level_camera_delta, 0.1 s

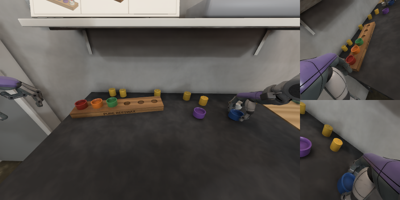R 386 306 329, 0 100 0, 1 0 100, 42, tips 15 17 124, 24 75 126, 6 74 125, -10 40 61. L -424 213 254, 0 100 -1, -58 -1 -81, 67, tips 15 -6 125, 24 -87 125, 6 -88 125, -10 -40 66. Base. Head 0 35. Camera 335, 0 57 82, 100 0 0

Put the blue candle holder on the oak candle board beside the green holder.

R500500500500500500485t502522495i499488498m500489497r500501497 L500500500500500500501t500500500i500500500m500501500r500500500 B500500500
